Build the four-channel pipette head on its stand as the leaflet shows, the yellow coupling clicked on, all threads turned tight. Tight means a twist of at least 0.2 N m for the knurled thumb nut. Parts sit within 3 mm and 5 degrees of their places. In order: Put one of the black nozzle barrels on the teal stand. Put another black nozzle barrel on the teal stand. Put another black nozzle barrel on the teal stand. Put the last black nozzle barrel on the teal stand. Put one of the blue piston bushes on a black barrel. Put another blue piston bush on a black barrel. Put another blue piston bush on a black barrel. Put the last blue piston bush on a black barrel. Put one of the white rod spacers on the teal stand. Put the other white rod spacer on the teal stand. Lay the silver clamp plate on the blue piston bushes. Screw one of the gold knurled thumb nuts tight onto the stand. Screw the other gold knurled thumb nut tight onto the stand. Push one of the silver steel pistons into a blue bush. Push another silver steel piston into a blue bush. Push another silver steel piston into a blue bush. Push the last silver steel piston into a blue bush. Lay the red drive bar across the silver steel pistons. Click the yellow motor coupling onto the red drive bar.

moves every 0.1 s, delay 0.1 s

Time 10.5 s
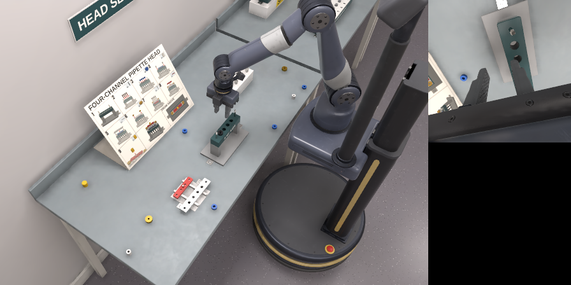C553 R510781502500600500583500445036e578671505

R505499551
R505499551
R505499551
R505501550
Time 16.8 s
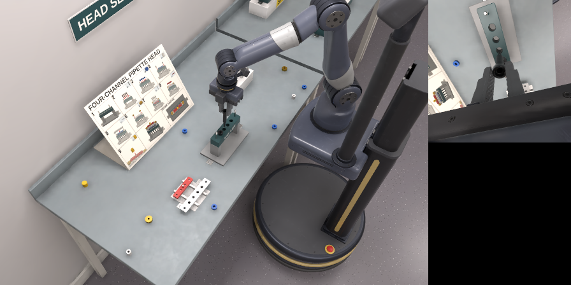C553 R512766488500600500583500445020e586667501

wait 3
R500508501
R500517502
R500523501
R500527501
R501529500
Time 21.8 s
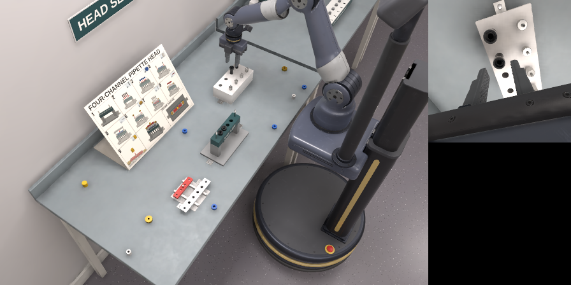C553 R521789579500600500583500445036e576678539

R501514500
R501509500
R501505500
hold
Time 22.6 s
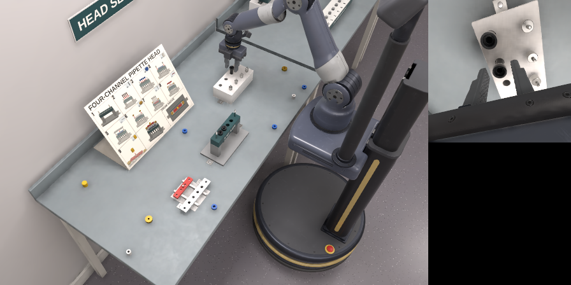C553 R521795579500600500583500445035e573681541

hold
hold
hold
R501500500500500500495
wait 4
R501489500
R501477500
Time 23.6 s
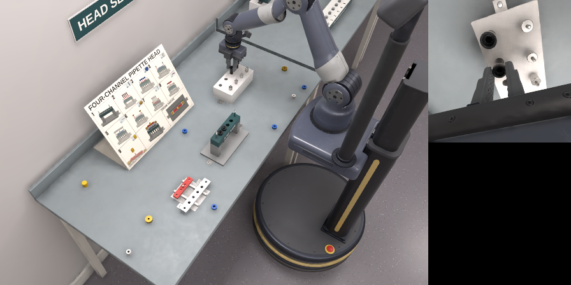C553 R521795579500600500583500445020e573681541

R501466500
R501460496
R500462482
R499469466
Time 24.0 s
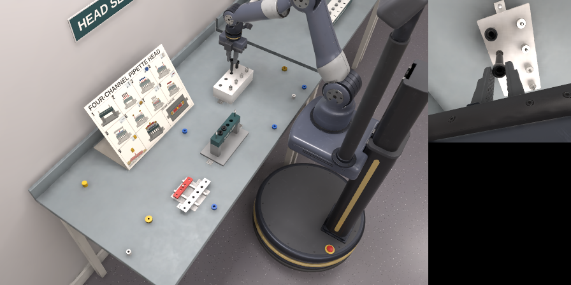C553 R521782578500600500583500445020e578676537

R498477456
R497483454
R497486452
R498488451
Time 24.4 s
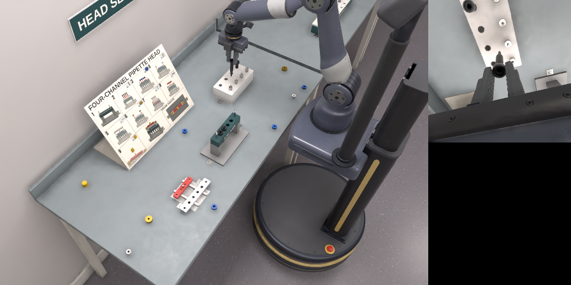C553 R520771561500600501583500445020e584670526

R498490452
R497491452
R497492452
R497493451
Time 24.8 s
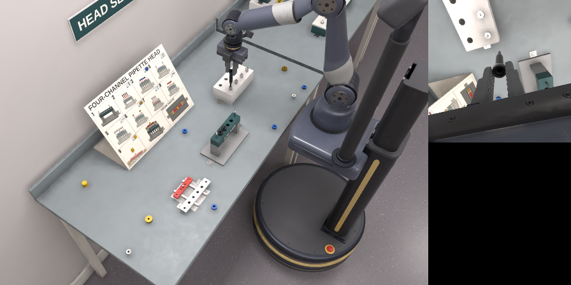C553 R518767539500600501583500445020e589666517

R498494451
R498495451
R497496450
R497497452
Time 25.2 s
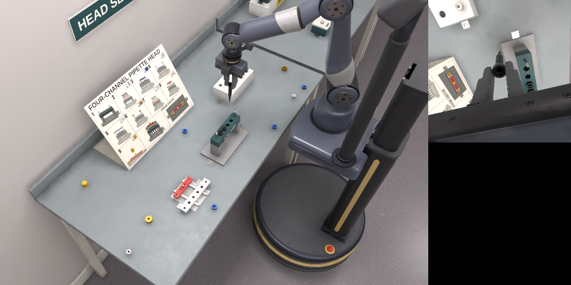C553 R517764518500600501583500445020e591665510

R497500456
R498502462
R499505472
R499506482
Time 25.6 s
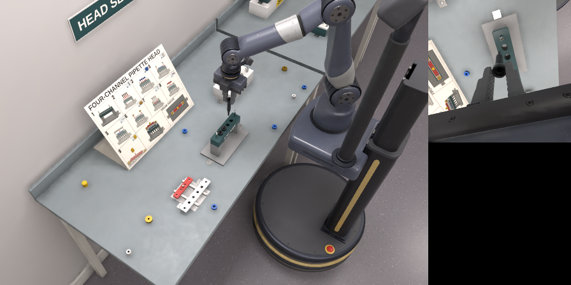C553 R515764498501600501583500445020e590666505

R500504492
hold
R501500501
hold
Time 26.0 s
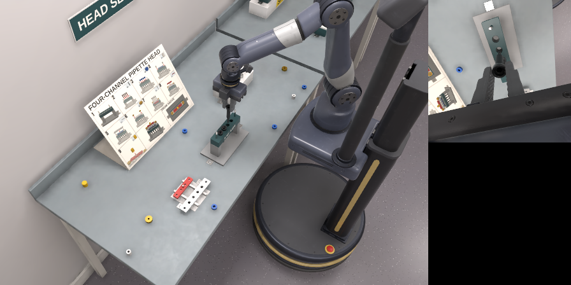C553 R515766493501600500583500445020e588666503

R501501501
R500507501
R500516502
R500523502
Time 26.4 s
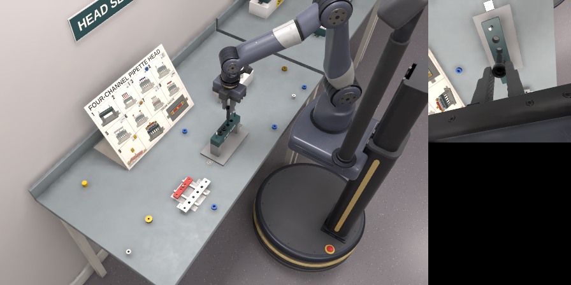C553 R515769493501600500583500445020e588666503

R501527501500500501500
R501529500
R501528500
R500525501
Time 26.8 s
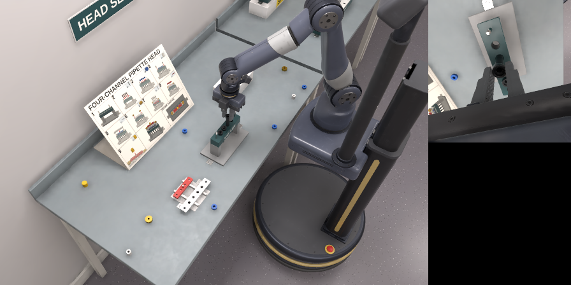C553 R515781493500600500583500445020e582669502

R501521501
R501516501
R501511500
R501505501
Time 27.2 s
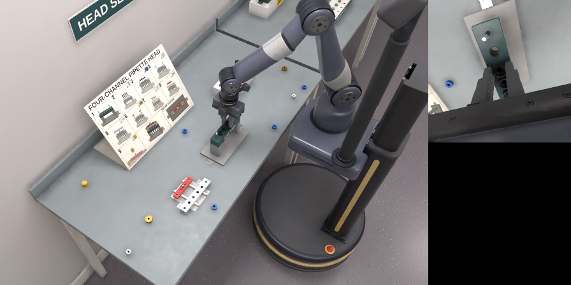C553 R515790493500600500583500445020e576672502

hold
R501501501
hold
R501499501
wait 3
R501500501500500500513
hold
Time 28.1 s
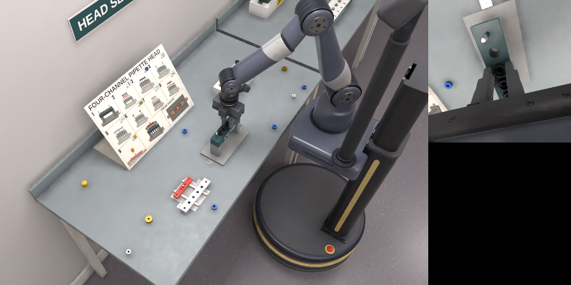C553 R515790493500600500583500445020e575672501

hold
hold
R501499500
R501491500
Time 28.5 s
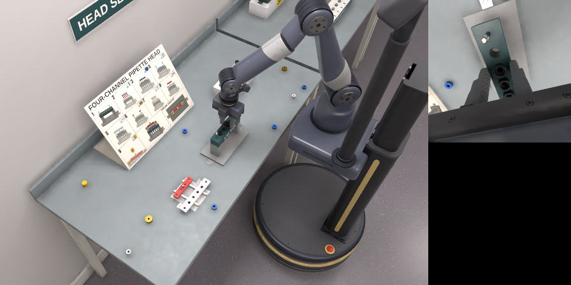C553 R515790493500600500583500445033e575672502

R501481501500500500503
R503473510
R504469522
R505474536
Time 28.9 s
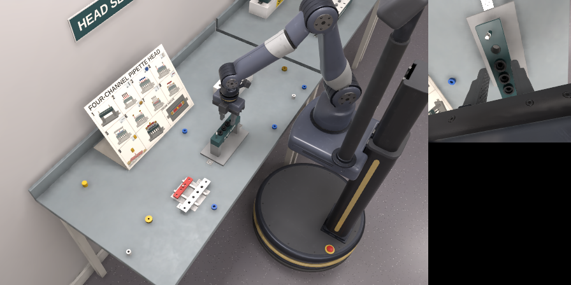C553 R515783495500600500583500445036e580670503

R506483545
R507490550
R508494552
R508498552
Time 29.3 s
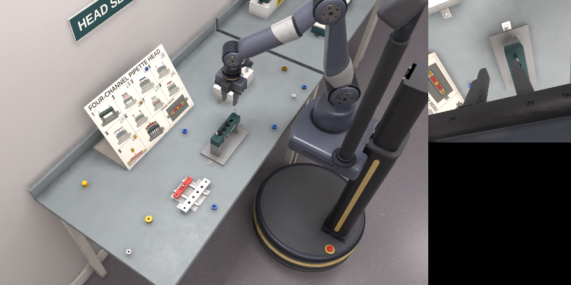C553 R517775513500600500583500445036e586667509

R508500551
R508501551
R508503551
R507504551
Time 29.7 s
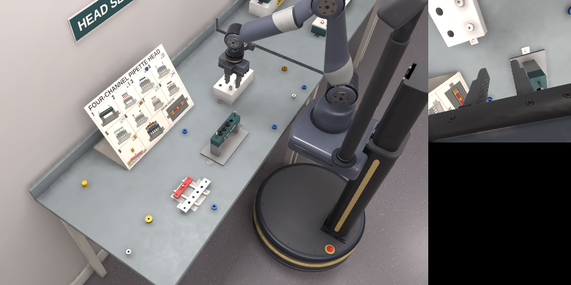C553 R521775535500600500583500445036e587667516

R507505551
R507506551
R508508551
R508509550
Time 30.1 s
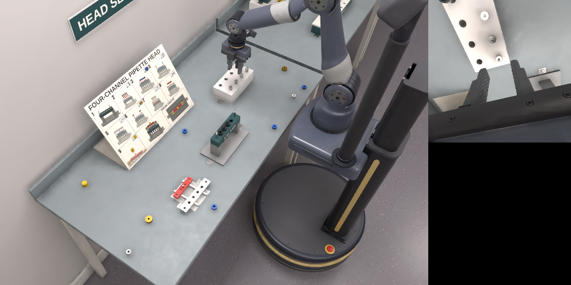C553 R524777558500600500583500445036e585669525

R507510550
R506510545
R506511540
R505512529
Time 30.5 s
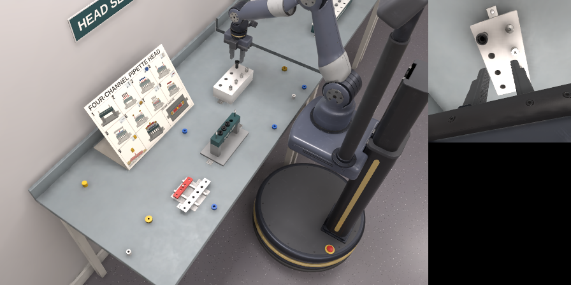C553 R526782579500600500583500445036e582674536

R504511518
R502507509
R501502503
hold
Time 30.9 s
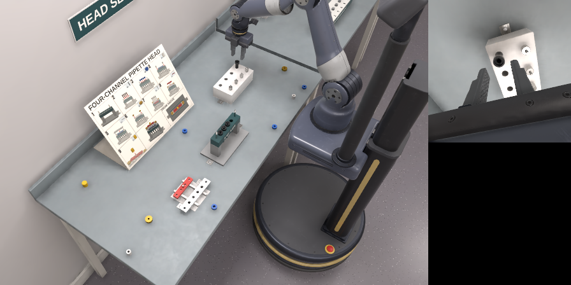C553 R528786588500600500583500445036e579678543

hold
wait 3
R500499498
hold
hold
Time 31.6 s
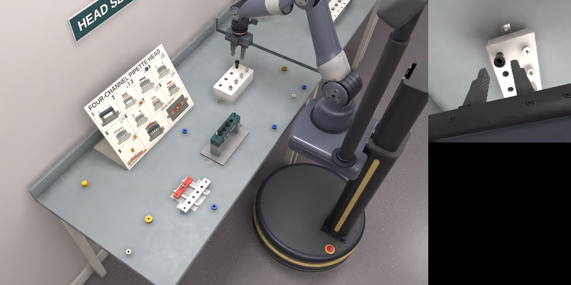C553 R528786588500600500583500445036e579678542

hold
R501508501
R501515501
R501518501
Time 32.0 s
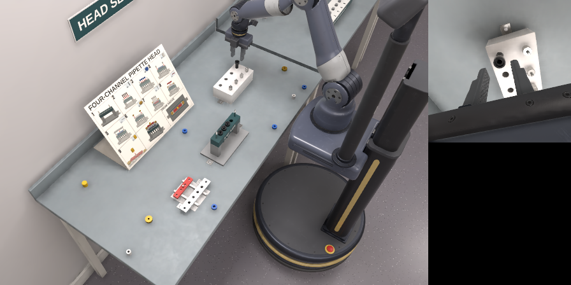C553 R528789588500600500583500445036e579678543

R501516500
R501511500
R501507499
R501503499500500500500
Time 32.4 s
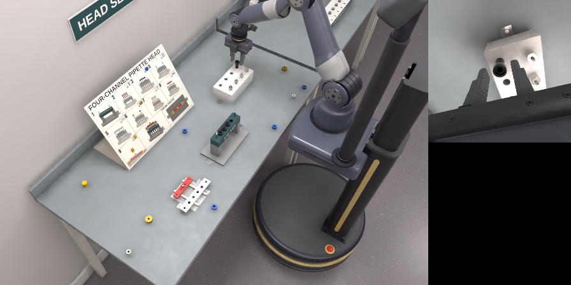C553 R528795589500600500583500445036e576681545

hold
R501500500500500500480
hold
hold
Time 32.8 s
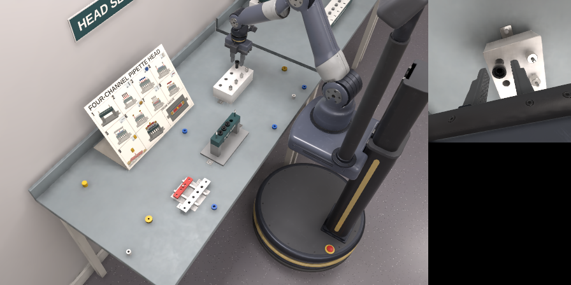C553 R528796588500600500583500445032e576681546

R500499500
hold
hold
R501499500500500500495
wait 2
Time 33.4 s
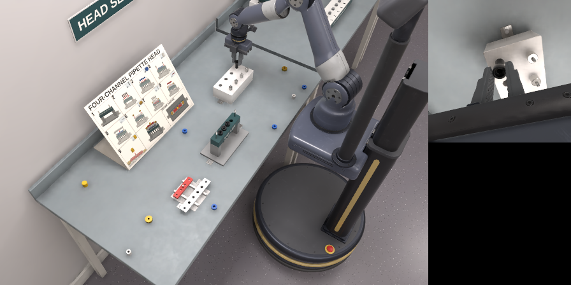C553 R528795588500600500583500445020e576681546

R501488500
R501475500
R501463499
R501456496
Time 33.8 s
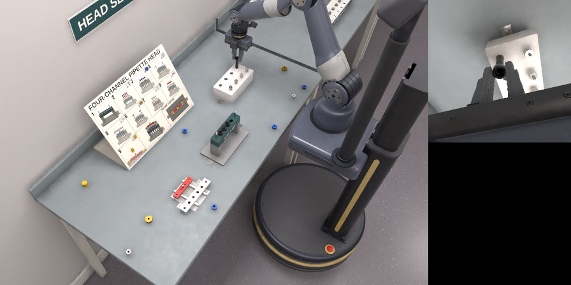C553 R528788589500600500583500445020e578679544

R500457483
R498462468
R497468458
R496472454
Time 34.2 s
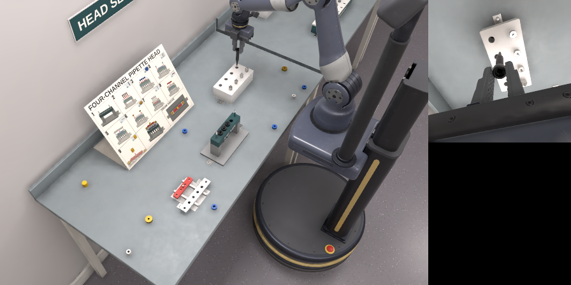C553 R527771579500600500583500445020e585672535

R496475453
R496476452
R496477451
R497479450
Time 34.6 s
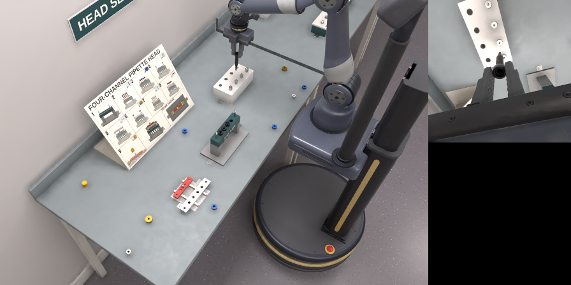C553 R525760558500600501583500445020e592666523

R496481450
R496483450
R495485449
R495488448
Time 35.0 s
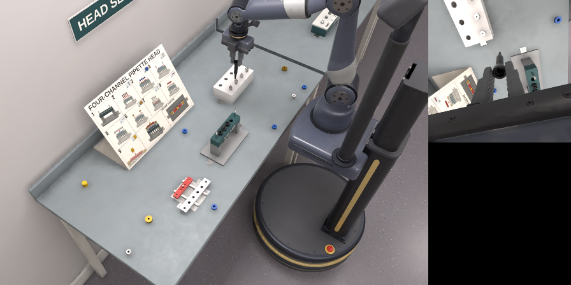C553 R522752536500600501583500445020e598663514

R495493448
R495498447
R496508449
R496518454
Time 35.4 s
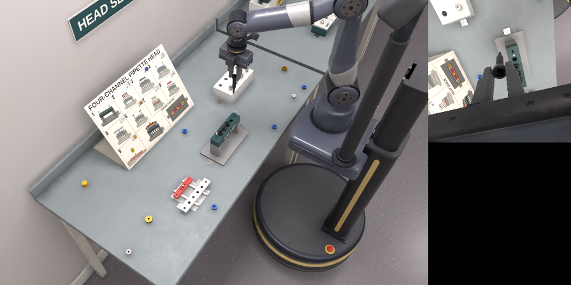C553 R520750513500600501583500445020e600663509

R496528465
R498533478
R499529489
R500521497
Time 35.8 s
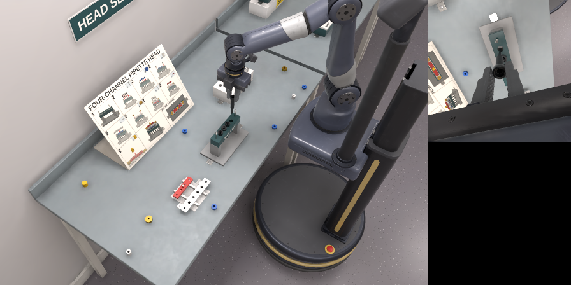C553 R519762499501600500583499445020e595664505

R501511500
R501503501500500501500
hold
hold
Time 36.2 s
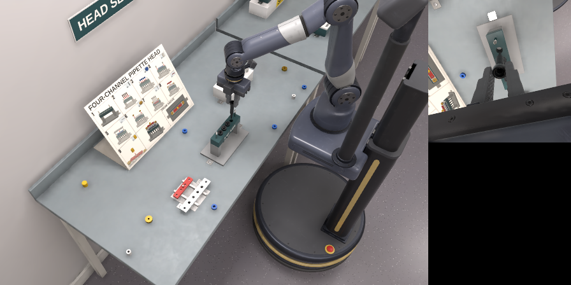C553 R519766498500600500583500445020e592665505

hold
hold
hold
R501499502
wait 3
R501508500
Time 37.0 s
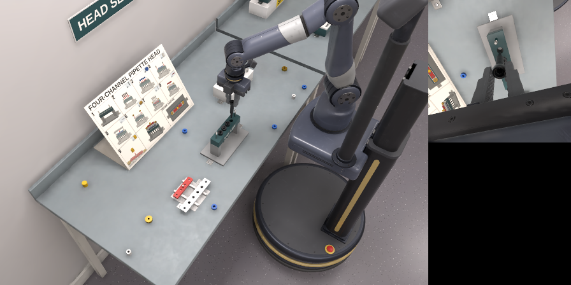C553 R519766499500600500583500445020e592665505

R501518500
R501525501
R501528501
R500529501
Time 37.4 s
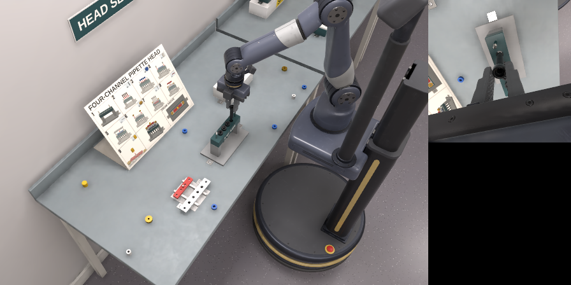C553 R519774499500600500583500445020e589666505

R501528500
R501525500
R501522500
R501516501
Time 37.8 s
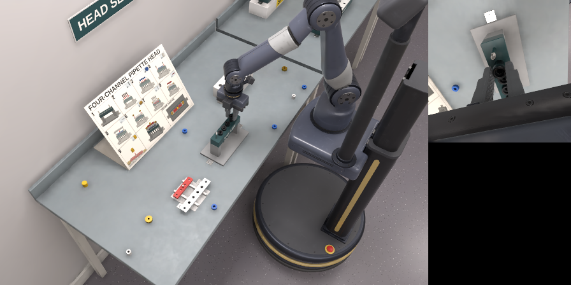C553 R519786499500600500583500445020e581669504

R501511501
R501505500
hold
hold
R501500500
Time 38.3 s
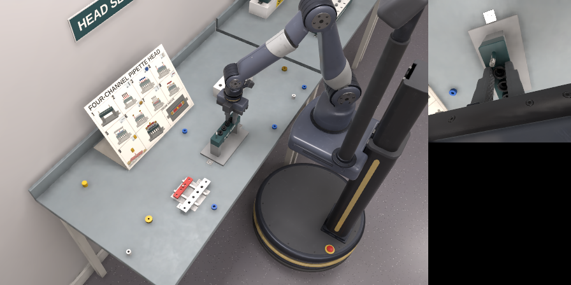C553 R519790499500600500583500445020e578671504

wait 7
R501499500500500500513
hold
hold
hold
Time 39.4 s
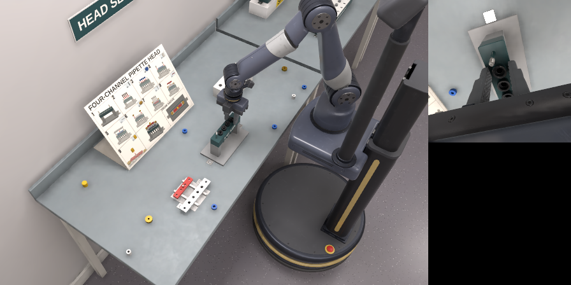C553 R519790499500600500583500445033e578671504

R501497501
R500489501
R496481501500500500505
R482479503
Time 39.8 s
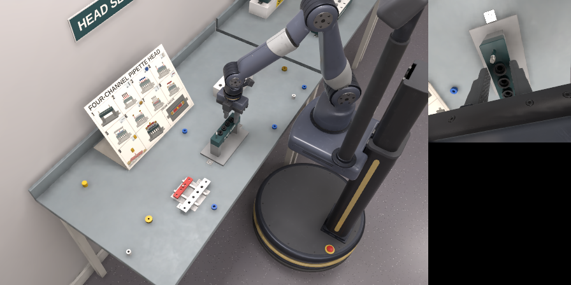C553 R518787499500600500583500445037e579670504

R468485506
R457499507
R453511507
R453519507
